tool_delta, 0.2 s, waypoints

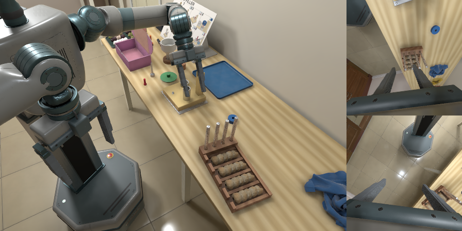R -220 475 319, 0 100 0, 56 0 83, 128. L 70 598 705, 21 82 -52, 93 0 38, 60. Base. Camera 872, -2 72 69, 100 3 0

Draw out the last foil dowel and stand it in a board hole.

done
